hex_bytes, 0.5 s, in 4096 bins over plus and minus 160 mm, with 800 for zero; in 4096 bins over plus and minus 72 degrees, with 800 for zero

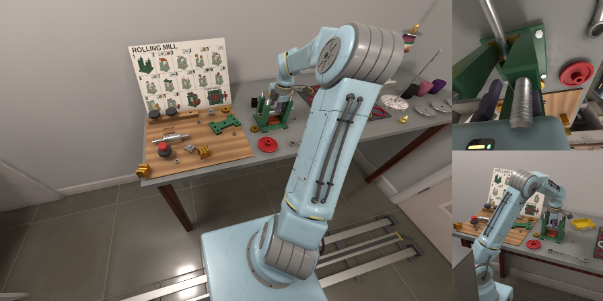R 220 467 604, 0 100 0, 25 0 -97, 44. Base. Camera 556, 0 78 63, 100 0 0

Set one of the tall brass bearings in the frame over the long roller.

6D58733EA8058027EB6E2800800800
